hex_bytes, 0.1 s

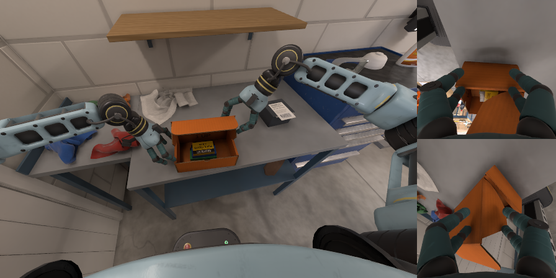R 89 346 347, -49 87 -8, 72 35 -60, 54, tips 18 -35 131, 19 35 131, -19 35 131, -19 -36 131. L -150 434 288, 39 92 6, -20 2 98, 75, tips 19 46 131, 19 -46 131, -19 -48 131, -19 49 131. Base. Head -6 52. Camera 516, 0 79 61, 100 0 0

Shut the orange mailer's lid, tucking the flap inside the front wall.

7EA8227EE7687F68A684E800800800800800800800800800800800800800800800800800800527800800800800800800800800800800800800800800800800800
